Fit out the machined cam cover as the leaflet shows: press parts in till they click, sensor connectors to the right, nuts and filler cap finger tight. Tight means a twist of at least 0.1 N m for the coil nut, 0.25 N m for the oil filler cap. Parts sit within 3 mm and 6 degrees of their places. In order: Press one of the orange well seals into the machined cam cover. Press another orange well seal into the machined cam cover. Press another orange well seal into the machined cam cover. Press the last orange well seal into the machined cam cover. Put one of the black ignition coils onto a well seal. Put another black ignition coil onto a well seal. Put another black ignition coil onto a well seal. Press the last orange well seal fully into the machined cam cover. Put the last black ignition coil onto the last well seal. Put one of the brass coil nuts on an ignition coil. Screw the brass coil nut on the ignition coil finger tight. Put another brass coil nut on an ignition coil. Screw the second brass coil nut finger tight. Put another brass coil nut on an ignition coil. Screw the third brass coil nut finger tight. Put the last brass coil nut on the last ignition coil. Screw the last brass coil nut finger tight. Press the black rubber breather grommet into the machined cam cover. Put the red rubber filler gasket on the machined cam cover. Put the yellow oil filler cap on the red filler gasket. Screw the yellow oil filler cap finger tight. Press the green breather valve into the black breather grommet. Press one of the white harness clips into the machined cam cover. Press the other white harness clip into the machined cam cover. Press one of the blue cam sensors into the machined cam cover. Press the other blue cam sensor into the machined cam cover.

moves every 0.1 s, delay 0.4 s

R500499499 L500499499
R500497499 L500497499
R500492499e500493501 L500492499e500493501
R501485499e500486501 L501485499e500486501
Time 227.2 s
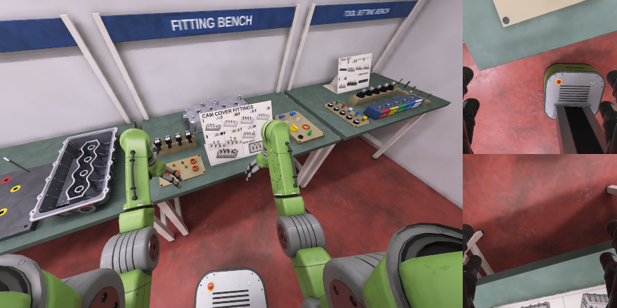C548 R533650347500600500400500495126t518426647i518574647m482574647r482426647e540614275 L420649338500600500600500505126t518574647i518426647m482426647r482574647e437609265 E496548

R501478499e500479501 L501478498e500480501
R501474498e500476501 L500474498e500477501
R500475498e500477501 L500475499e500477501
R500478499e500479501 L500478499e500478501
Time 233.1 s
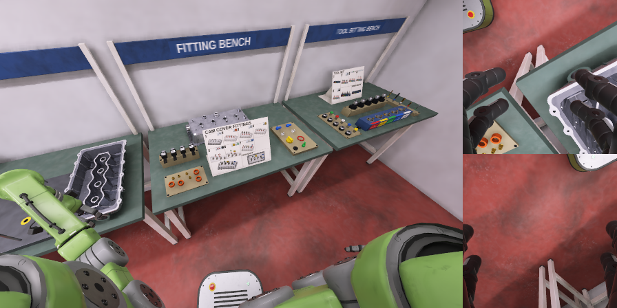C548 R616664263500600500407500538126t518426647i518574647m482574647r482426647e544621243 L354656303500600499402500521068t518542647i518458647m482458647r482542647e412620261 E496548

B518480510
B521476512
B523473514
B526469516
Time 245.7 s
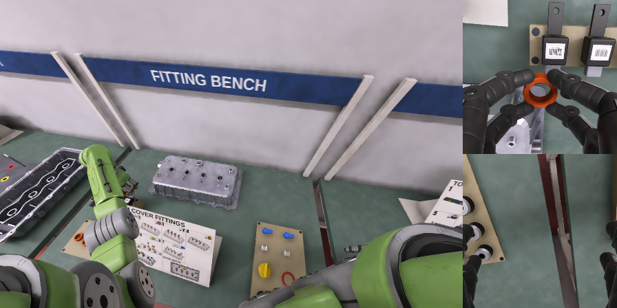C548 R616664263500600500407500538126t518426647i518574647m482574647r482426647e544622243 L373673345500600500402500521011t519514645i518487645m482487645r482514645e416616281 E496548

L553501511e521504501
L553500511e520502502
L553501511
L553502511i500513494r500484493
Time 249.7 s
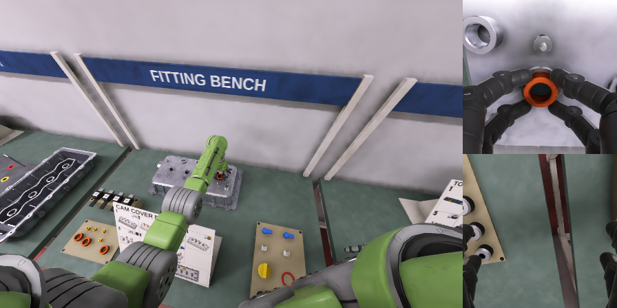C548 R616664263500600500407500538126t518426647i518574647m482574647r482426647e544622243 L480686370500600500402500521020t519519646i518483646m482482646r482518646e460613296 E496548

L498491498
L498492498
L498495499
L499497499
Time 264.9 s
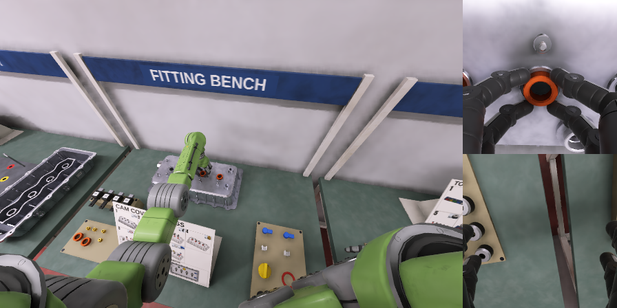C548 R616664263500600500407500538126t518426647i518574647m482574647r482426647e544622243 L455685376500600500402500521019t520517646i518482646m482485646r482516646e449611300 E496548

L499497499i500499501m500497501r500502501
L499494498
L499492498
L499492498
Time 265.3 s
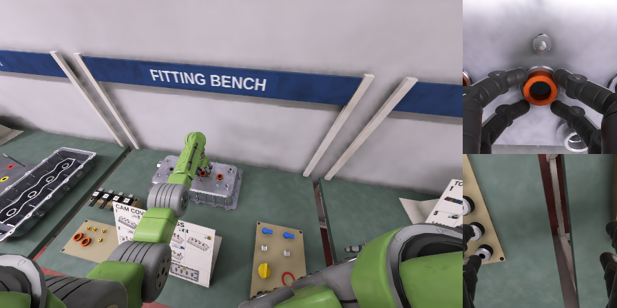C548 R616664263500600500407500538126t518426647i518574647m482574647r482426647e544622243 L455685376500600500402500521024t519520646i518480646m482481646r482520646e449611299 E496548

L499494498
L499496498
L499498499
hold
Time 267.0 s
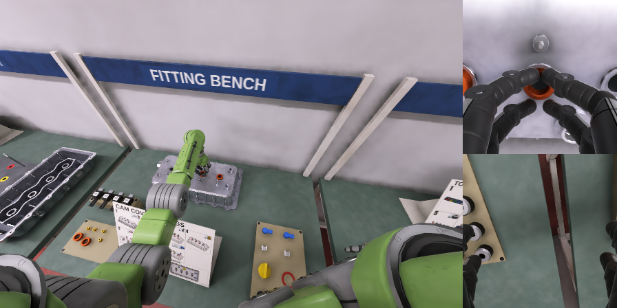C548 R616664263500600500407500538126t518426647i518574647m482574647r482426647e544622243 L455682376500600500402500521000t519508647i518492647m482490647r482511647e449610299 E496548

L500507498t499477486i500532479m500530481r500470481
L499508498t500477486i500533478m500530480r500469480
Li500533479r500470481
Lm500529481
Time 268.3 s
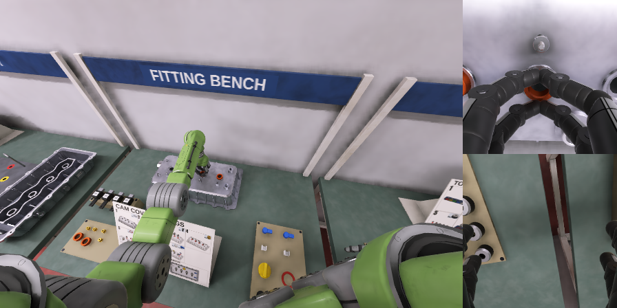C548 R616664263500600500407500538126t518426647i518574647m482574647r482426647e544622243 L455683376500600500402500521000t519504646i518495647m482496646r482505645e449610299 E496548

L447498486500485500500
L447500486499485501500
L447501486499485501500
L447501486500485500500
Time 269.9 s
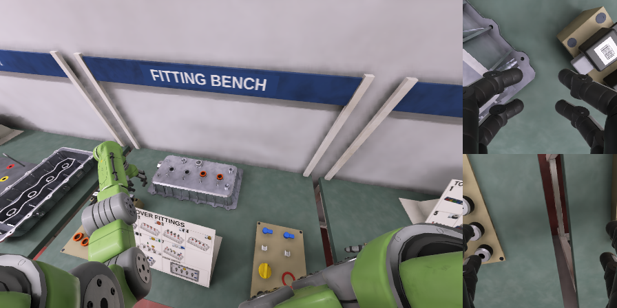C548 R616664263500600500407500538126t518426647i518574647m482574647r482426647e544621243 L371679352501600500418501442034t519525646i518475647m482475647r482525647e412609287 E496548

L467503458500485501500
L470510456500485500500
L473516456500486500500
L475518456499486501500
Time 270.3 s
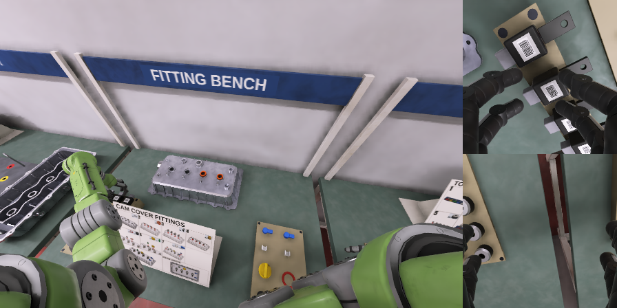C548 R616664263500600500407500538126t518426647i518574647m482574647r482426647e544622243 L352680338500600500434500425034t519525646i518475647m482475647r482525647e404609281 E496548

L476519456499486501500
L477519456500487500500
L478518459500488500500
L482513467500490501500
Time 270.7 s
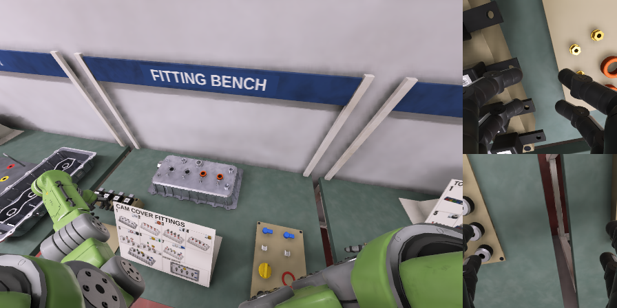C548 R616664263500600500407500538126t518426647i518574647m482574647r482426647e544622243 L338684319500600501453501412034t519525646i518475647m482475647r482525647e399611273 E496548

L488509477500492501500
L494504488
L499500496
hold
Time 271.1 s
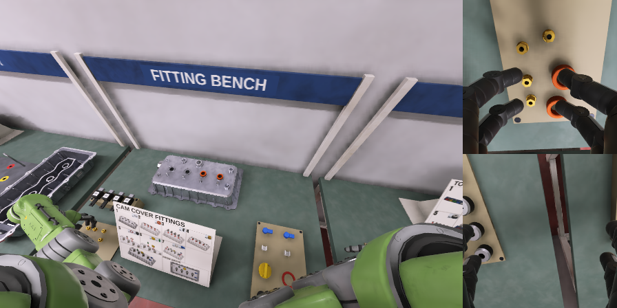C548 R616664263500600500407500538126t518426647i518574647m482574647r482426647e545622243 L327693301501600500471500404034t519525646i518475647m482475647r482525647e393614265 E496548

hold
hold
hold
L502499499
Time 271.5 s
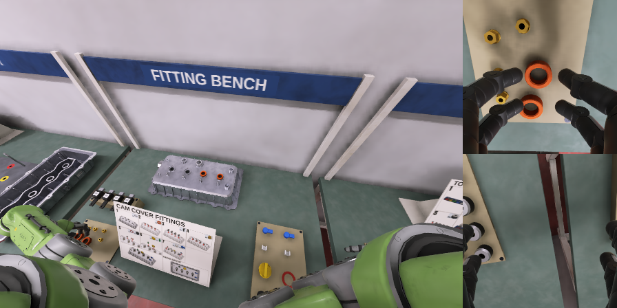C548 R616664263500600500407500538126t518426647i518574647m482574647r482426647e545622244 L323696295500600500478500402034t519525646i518475647m482475647r482525647e391614263 E496548

hold
hold
L501498500
hold
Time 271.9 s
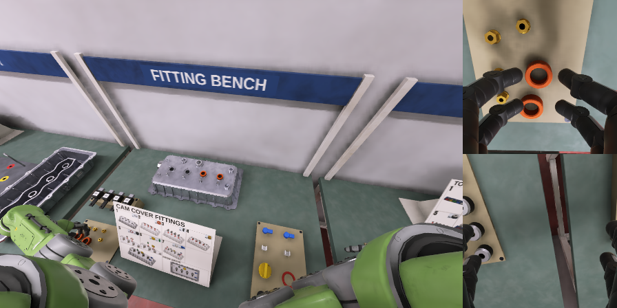C548 R616664263500600500407500538126t518426647i518574647m482574647r482426647e545622243 L323696295500600500478500402034t519525646i518475647m482475647r482525647e391614263 E496548

hold
L501505499
L502512500
L502517500
L501518500
L501513500
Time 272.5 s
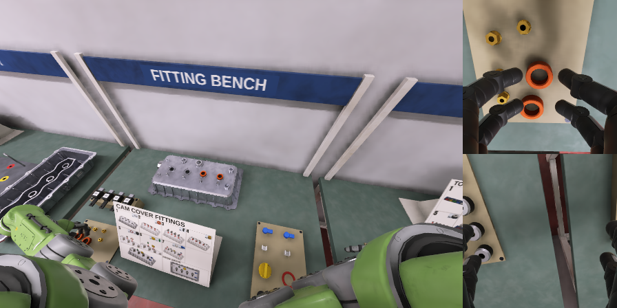C548 R616664263500600500407500538126t518426647i518574647m482574647r482426647e545622243 L323696295500600500478500402034t519525646i518475647m482475647r482525647e391615263 E496548

L501509499
hold
hold
hold
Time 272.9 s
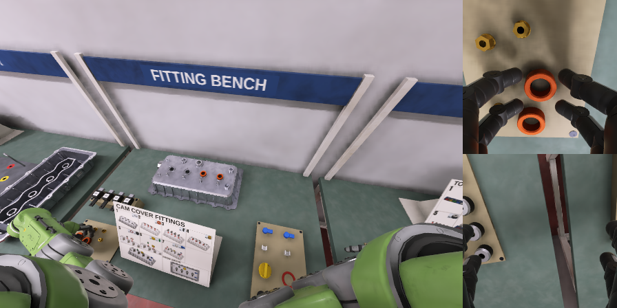C548 R616664263500600500407500538126t518426647i518574647m482574647r482426647e545622243 L324703295500600500478500402034t519525646i518475647m482475647r482525647e390616264 E496548

Lt500498500i500503500m500503500r500497500
Lt500492500i500508500m500505500r500495500
Lt500490500i500505500m500505500r500495500
Lt500495500i500505500m500505500r500495500
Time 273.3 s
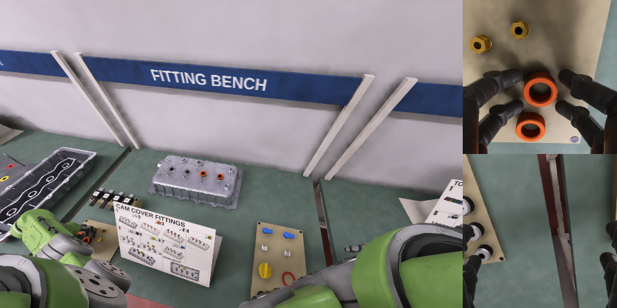C548 R616664263500600500407500538126t518426647i518574647m482574647r482426647e545622243 L324705295500600500478500402034t519525646i518475647m482475647r482525647e390617264 E496548

Lt500497500i500505500m500505500r500495500
Lt500499500i500501500m500501500r500499500
Lt500492498i500509497m500510497r500491497
Lt500485494i500519492m500519492r500481492
Lt500488495i500517493m500517493r500483493
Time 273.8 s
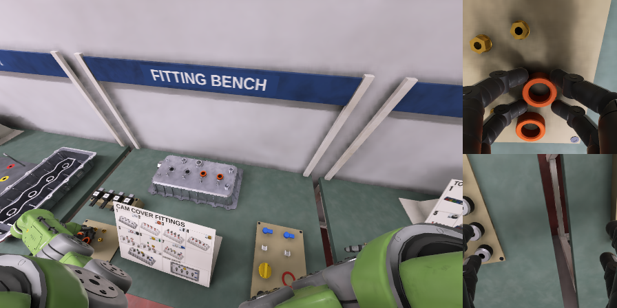C548 R616664263500600500407500538126t518426647i518574647m482574647r482426647e545622243 L324705295500600500478500402019t519517647i518481647m482480647r482520647e390617264 E496548

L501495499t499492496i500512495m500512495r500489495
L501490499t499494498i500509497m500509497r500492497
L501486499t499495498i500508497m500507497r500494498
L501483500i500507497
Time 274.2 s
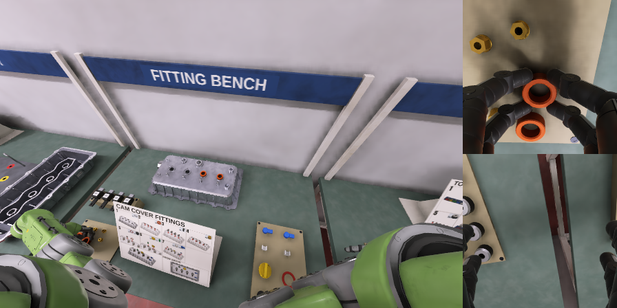C548 R616664263500600500407500538126t518426647i518574647m482574647r482426647e545622243 L324705295500600500478500402011t519513646i518486646m482485646r482514645e390617264 E496548

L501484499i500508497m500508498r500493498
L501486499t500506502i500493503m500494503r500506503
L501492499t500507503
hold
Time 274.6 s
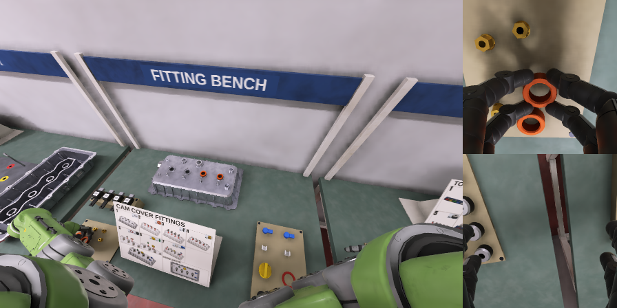C548 R616664263500600500407500538126t518426647i518574647m482574647r482426647e545622243 L324702295500600500478500402010t519513646i518487645m482486645r482514645e391616263 E496548

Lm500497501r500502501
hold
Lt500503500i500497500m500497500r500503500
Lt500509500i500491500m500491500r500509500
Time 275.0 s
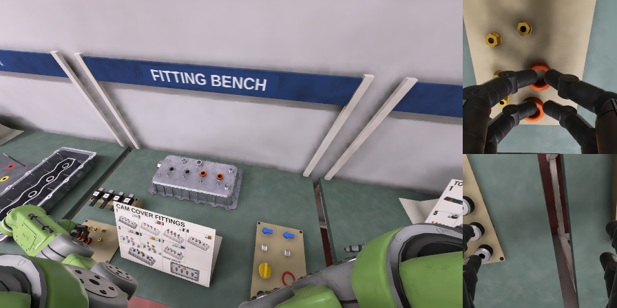C548 R616664263500600500407500538126t518426647i518574647m482574647r482426647e544622243 L324696295500600500478500402009t518513646i518488645m482488645r482513646e392615263 E496548

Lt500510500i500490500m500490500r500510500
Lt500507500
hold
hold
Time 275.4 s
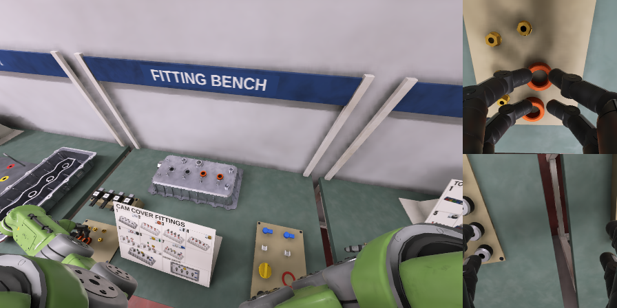C548 R616664263500600500407500538126t518426647i518574647m482574647r482426647e545622243 L324697295500600500478500402017t518516647i518484646m482484646r482516647e392615263 E496548

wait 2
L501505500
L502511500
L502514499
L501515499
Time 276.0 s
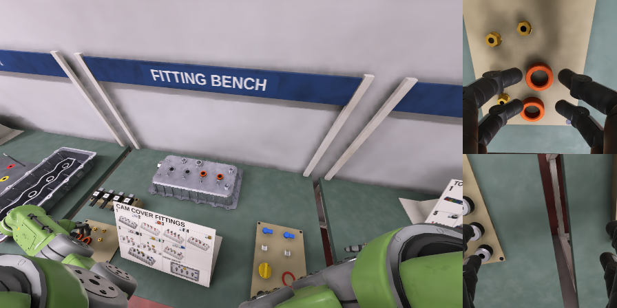C548 R616664263500600500407500538126t518426647i518574647m482574647r482426647e545622243 L324697295500600500478500402034t518525647i518475646m482475646r482525647e392615263 E496548

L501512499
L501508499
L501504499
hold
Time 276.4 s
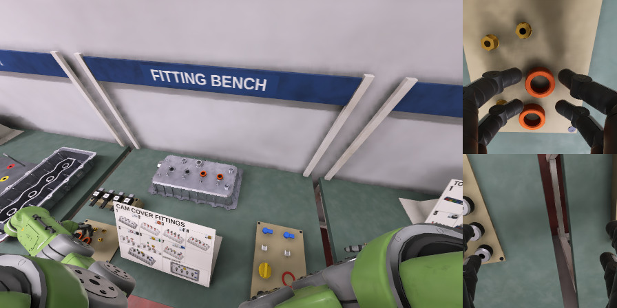C548 R616664263500600500407500538126t518426647i518574647m482574647r482426647e545622243 L324701295500600500478500402034t518525647i518475646m482475646r482525647e391616263 E496548

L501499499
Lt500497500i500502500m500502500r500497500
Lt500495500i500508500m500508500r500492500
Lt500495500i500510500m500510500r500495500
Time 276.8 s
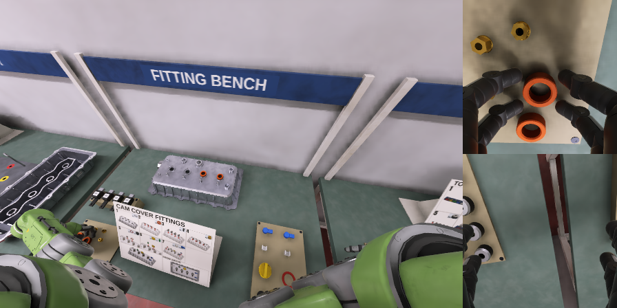C548 R616664263500600500407500538126t518426647i518574647m482574647r482426647e545622243 L324705295500600500478500402034t518525647i518475646m482475646r482525647e390617264 E496548

Lt500495500i500504500m500504500r500495500
Lt500495500i500504500m500504500r500495500
Lt500497499i500504499m500503499r500495499
Lt500491497i500515495m500515495r500486495
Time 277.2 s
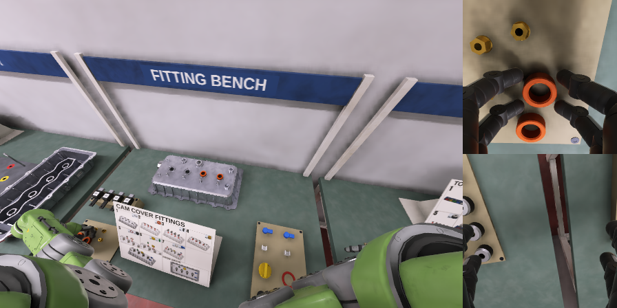C548 R616664263500600500407500538126t518426647i518574647m482574647r482426647e545622243 L324705295500600500478500402029t518523647i518477646m482477646r482522647e390617264 E496548

Lt500498500i500501500m500501500r500498500
Lt500492498i500509497m500509497r500489496
Lt500486494i500518492m500518492r500479491
L501498500i500520491
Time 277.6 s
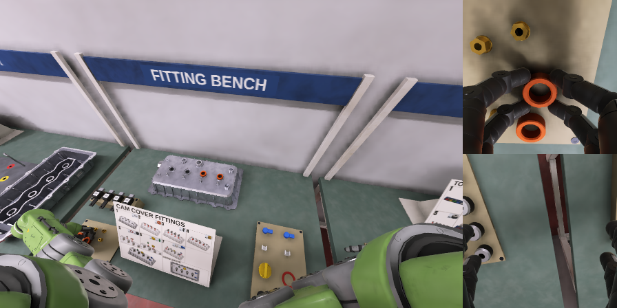C548 R616664263500600500407500538126t518426647i518574647m482574647r482426647e545622243 L324705295500600500478500402017t518517647i518483646m482483646r482516647e390617264 E496548

L501494500t500491496i500515494m500514494r500485494
L501490499t499494497i500511495m500510496r500488495
L501486499t499495498i500509496m500509497r500490496
L501483499t499496498i500508497m500508497r500491496
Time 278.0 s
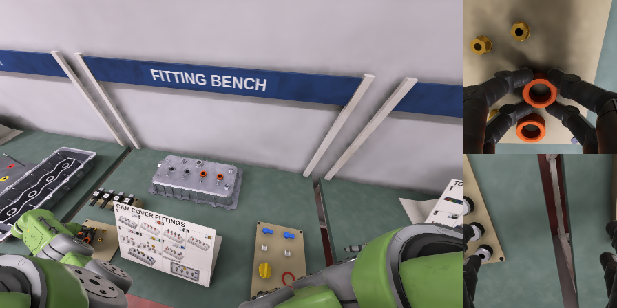C548 R616664263500600500407500538126t518426647i518574647m482574647r482426647e545622243 L324705295500600500478500402011t519513646i518486646m482487645r482514646e390617264 E496548

L501484499
L501487499i500509497
L501492499t499494498i500511496m500510496r500488496
Lt499492497i500513495m500512495r500486495
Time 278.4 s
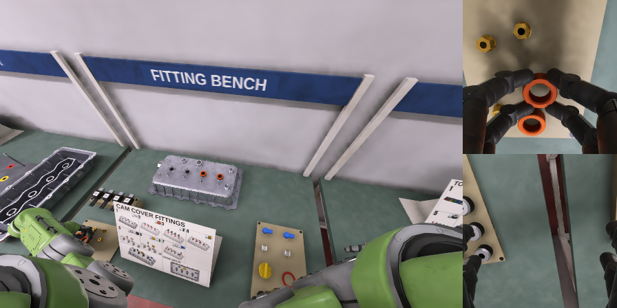C548 R616664263500600500407500538126t518426647i518574647m482574647r482426647e545622243 L324702295500600500478500402011t519513645i518486645m482487645r482514646e391616263 E496548

Lm500513495r500486494
Lm500512495
L502498501500501500500i500511496m500511496r500488495
L507494508500504500500t499493498
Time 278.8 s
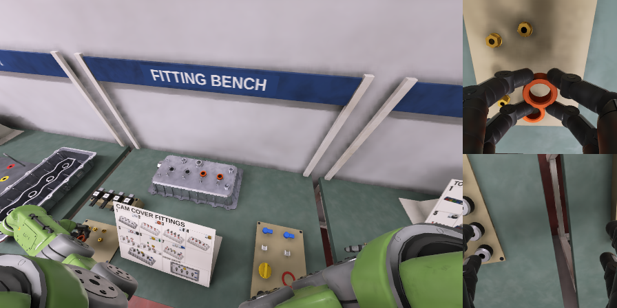C548 R616664263500600500407500538126t518426647i518574647m482574647r482426647e544622243 L324697295500600500478500402012t519514645i518486645m482486646r482514646e392615263 E496548

L513490518500507500500m501510496
L520484529500511500500t499494498i501510496r501489496
L525481538500514500500t499495498i501509497m501509497r501490497
L528479541500516500500t499496498i501507497m501507497r501492497
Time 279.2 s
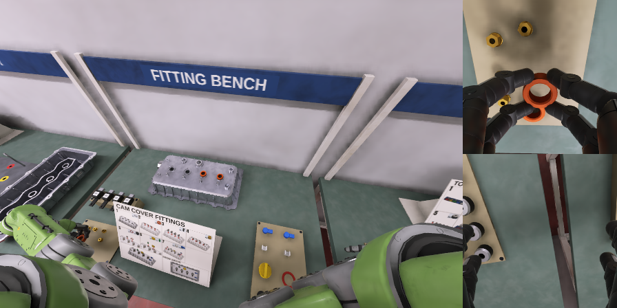C548 R616664263500600500407500538126t518426647i518574647m482574647r482426647e545622243 L324696295500600500478500403011t519514645i518486645m482486645r482514646e392615263 E496548

L529478542500516500500t499497499i501506498m501506498r501493498
L529478541500516500500i501505498m501505498r501494498
L530479540500517499500i501505498m501506498r501493497
L533483540500517499500i501505498m501505498r501493497
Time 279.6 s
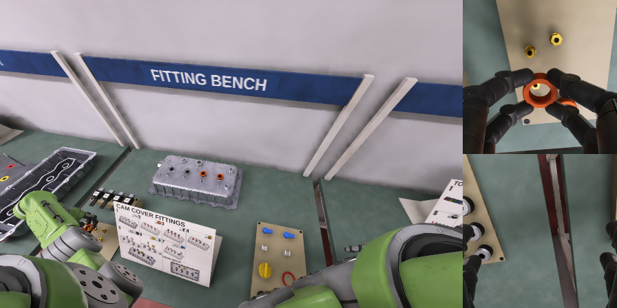C548 R616664263501600500407500538126t518426647i518574647m482574647r482426647e545622243 L332690308499600500462500407011t519514646i518486646m482486646r482514646e397614268 E496548

L535488539501517500500i501505498m501505498r501494497
L538493538501517500500t500497499r501494498
L541496537500517499500i501505498m501506498r501494498
L543497535500517499500i501507498m501506498r501493498
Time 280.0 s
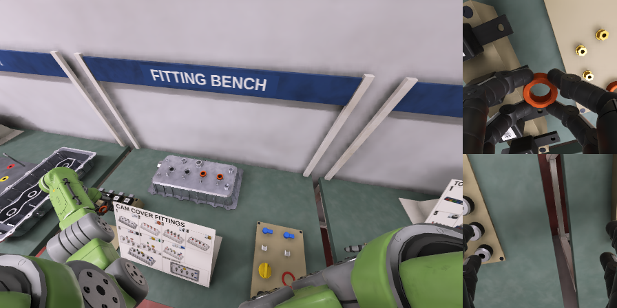C548 R616664263500600500407500538126t518426647i518574647m482574647r482426647e544622243 L345681326499600500440499420012t519514646i518486646m482486646r482514646e403610275 E496548

L543497533501518500500t499496498i501507498m501506498r501492497
L544497530501518500500i501507498m501506498r501492497
L547497528500517499500i501506498m501506498r501493497
L548497526500517499500i501507497m501507497r501492497
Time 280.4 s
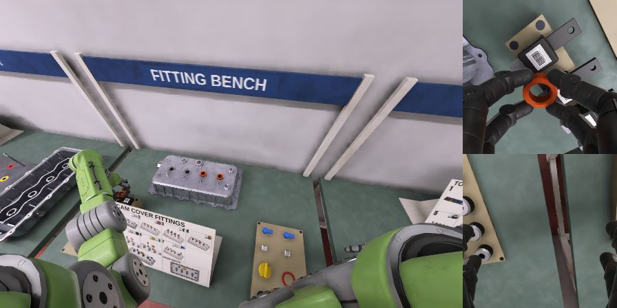C548 R616664263500600500407500538126t518426647i518574647m482574647r482426647e544622243 L362678343499600500422499438012t519514646i518486646m482486645r482514646e409609282 E496548

L549497525500518500500t500495498i501509496m501509497r501490496
L549497524501518500500t500494498i501510496m501510496r501489496
L549497524501517499500t499493497i501511496m501510496r501488495
L548499523500517499500i501511496m501510496r501488495
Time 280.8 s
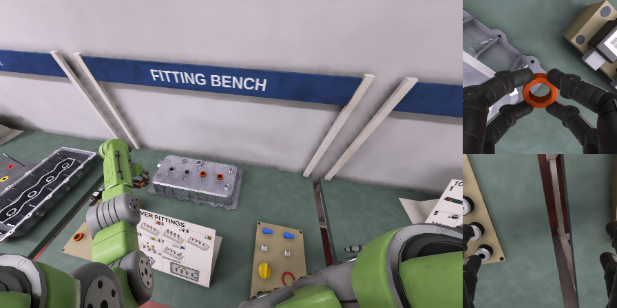C548 R616664263500600500407500538126t518426647i518574647m482574647r482426647e544622243 L381677357499600500408499461012t519514646i518486646m482486646r482514646e418608289 E496548

L548502523500517500500i501511496m501510497r501488496
L548503523500517500500i501511496m501510497r501488496
L546503521500516499500i501511496m501511496r501488496
L536502517501513499500
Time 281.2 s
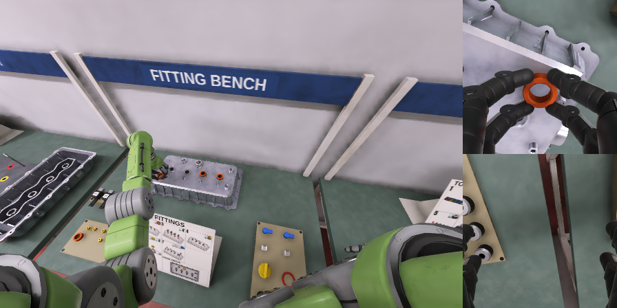C548 R616664263500600500407500538126t518426647i518574647m482574647r482426647e544622243 L403676368499600500401500487011t519514646i518486645m482487645r482514646e426608294 E496548

L525501511501509499500t500495498i501510496m501510496r501489495
L513500505501505500500t500497499i501509497m501508497r501490496
Li501508497m501507497r501491496
Li501507497m501507497r501491496
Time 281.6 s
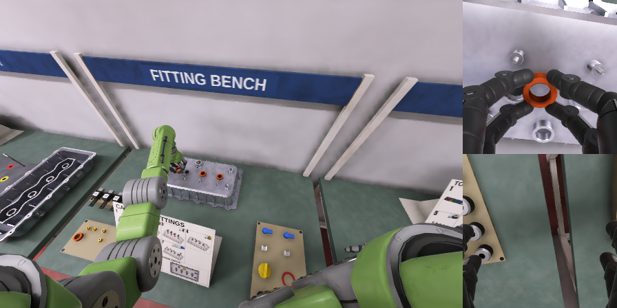C548 R616664263500600500407500538126t518426647i518574647m482574647r482426647e544622243 L424678378500600499401500513010t518513645i518486645m482487646r482514646e435605302 E496548

Li501507497m501507497r501491496
Li501508497m501508497r501490497
Lt499495498i501510496m501510496r501489496
L499499499t499494498i501511496m501511496r501488496
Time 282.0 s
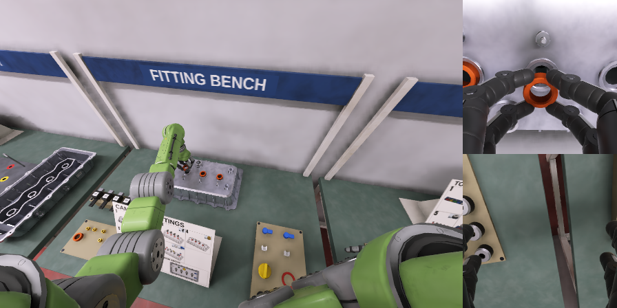C548 R616664263500600500407500538126t518426647i518574647m482574647r482426647e544621243 L431678381499600500403499522011t519513645i518487645m482487646r482514646e438604305 E496548

Li501511496m501511496r501488495
Li501510496m501511496r501489495
L499500498i501510496m501510496r501489496
Li501509496m501510496r501490496
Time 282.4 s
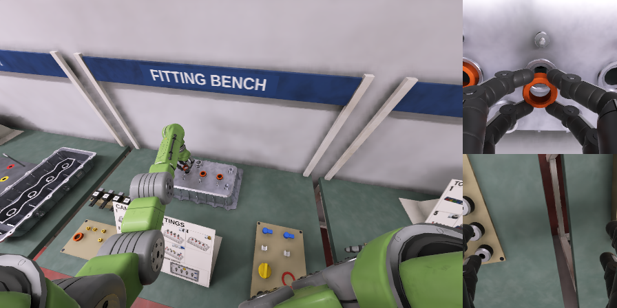C548 R616664263500600500407500538126t518426647i518574647m482574647r482426647e544622243 L431678381500600500402500522012t519514646i518486645m482486646r482514646e438604305 E496548

hold
L500503499t499494498i501509497m501509497r501490496
L500511499
L499515499
L499515498t499495498i501509496m501509496r501490496
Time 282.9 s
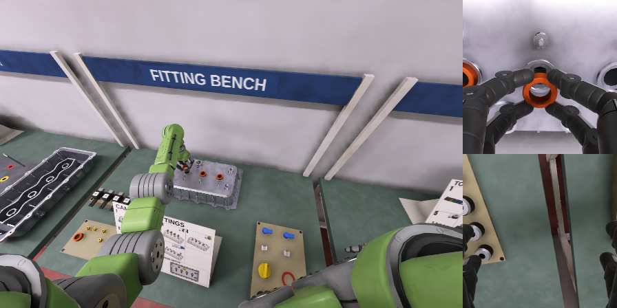C548 R616664263500600500407500538126t518426647i518574647m482574647r482426647e544621243 L431678381500600500402500522011t519514646i518486645m482486646r482514646e438604305 E496548

L500510498t500497499i501504498m501505498r501495498
Lt500499500i500501500m500501500r500499500
Lt500501500i500499500m500499500r500501500
Lt500502500i500499500m500498500r500502500
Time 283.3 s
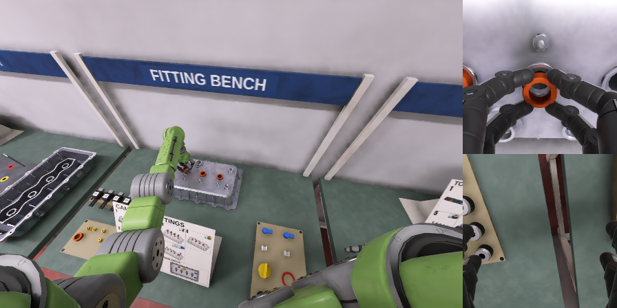C548 R616664263500600500407500538126t518426647i518574647m482574647r482426647e544622243 L431683381500600500402500522012t519514646i518486646m482486646r482514646e438605305 E496548

Lt500503500i500498500m500498500r500502500
Lt500503500i500498500m500497500r500502500
Lt500503500i500497500m500497500r500503500
Lt500501500m500498500
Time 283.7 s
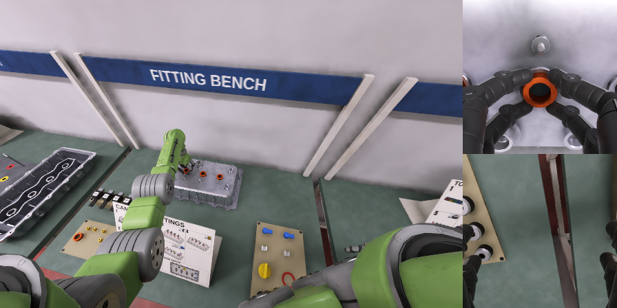C548 R616664263500600500407500538126t518426647i518574647m482574647r482426647e544621243 L431685381500600500402500522013t519515646i518485646m482485646r482515646e438607305 E496548

hold
hold
L500498499r500500499
L499494499
